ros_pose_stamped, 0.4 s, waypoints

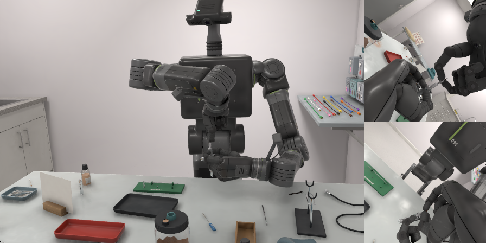R 436 -38 204, -7 1 -100, -100 -5 7, 0, tips 18 36 106, 19 53 108, 7 45 63, -10 43 56, -22 42 51. L 434 -48 172, -67 -72 18, -73 68 0, 0, tips 18 -35 106, 19 -55 108, 7 -45 63, -10 -43 56, -22 -42 51. Base. Camera 1378 -68 502, -97 -5 -24, -4 100 -4
right_pose: {position: {x: 0.4357, y: -0.0380, z: 0.2043}, orientation: {x: 0.724, y: -0.689, z: -0.029, w: 0.022}}
right_gripper: {position: 0.0000}
right_thumb: {thumb_x: 0.0179, thumb_y: 0.0364, thumb_z: 0.1060}
right_index: {index_x: 0.0192, index_y: 0.0530, index_z: 0.1078}
right_middle: {middle_x: 0.0066, middle_y: 0.0449, middle_z: 0.0629}
right_ring: {ring_x: -0.0100, ring_y: 0.0434, ring_z: 0.0556}
right_little: {little_x: -0.0219, little_y: 0.0420, little_z: 0.0507}
left_pose: {position: {x: 0.4337, y: -0.0478, z: 0.1724}, orientation: {x: 0.256, y: -0.587, z: 0.307, w: 0.704}}
left_gripper: {position: 0.0000}
left_thumb: {thumb_x: 0.0183, thumb_y: -0.0350, thumb_z: 0.1060}
left_index: {index_x: 0.0189, index_y: -0.0545, index_z: 0.1078}
left_middle: {middle_x: 0.0066, middle_y: -0.0453, middle_z: 0.0629}
left_ring: {ring_x: -0.0100, ring_y: -0.0427, ring_z: 0.0559}
left_little: {little_x: -0.0220, little_y: -0.0416, little_z: 0.0505}
base: {forward: 0.0000, left: 0.0000, turn_left: 0.000}

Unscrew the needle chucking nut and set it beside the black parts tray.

right_pose: {position: {x: 0.4351, y: -0.0389, z: 0.2039}, orientation: {x: 0.764, y: -0.644, z: -0.024, w: 0.023}}
right_thumb: {thumb_x: 0.0180, thumb_y: 0.0409, thumb_z: 0.1038}
right_index: {index_x: 0.0201, index_y: 0.0480, index_z: 0.1049}
right_middle: {middle_x: 0.0066, middle_y: 0.0444, middle_z: 0.0632}
right_ring: {ring_x: -0.0103, ring_y: 0.0428, ring_z: 0.0557}
right_little: {little_x: -0.0215, little_y: 0.0420, little_z: 0.0506}
left_pose: {position: {x: 0.4335, y: -0.0476, z: 0.1729}, orientation: {x: 0.256, y: -0.587, z: 0.307, w: 0.704}}
left_thumb: {thumb_x: 0.0199, thumb_y: -0.0549, thumb_z: 0.0941}
left_index: {index_x: 0.0240, index_y: -0.0337, index_z: 0.0887}
left_middle: {middle_x: 0.0066, middle_y: -0.0454, middle_z: 0.0630}
left_ring: {ring_x: -0.0105, ring_y: -0.0422, ring_z: 0.0565}
left_little: {little_x: -0.0215, little_y: -0.0416, little_z: 0.0509}
